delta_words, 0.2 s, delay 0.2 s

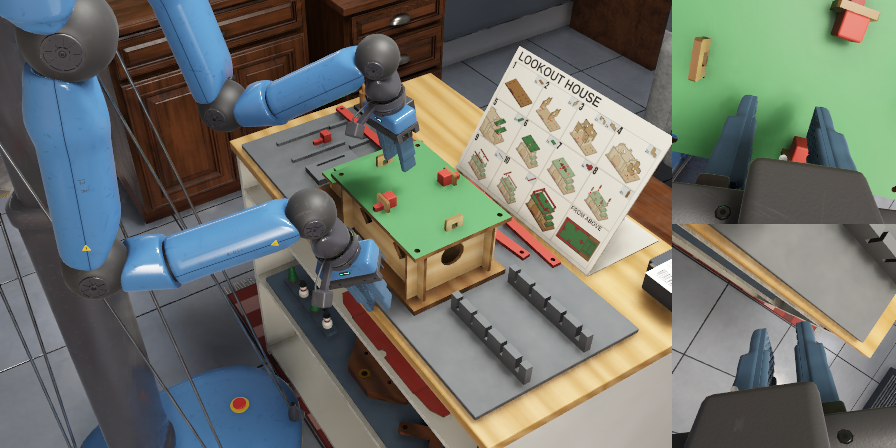R 25 915 884, 42 90 8, 89 -40 -21, 20. L 79 839 1174, 17 98 9, 59 -3 -81, 40. Base. Camera 1063, -3 65 76, 100 5 0

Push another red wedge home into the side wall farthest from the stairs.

R right 0 tipaway 0 L right 30 down 9 away 91 tipnear 2 ccw 10 tipright 3 B500500500
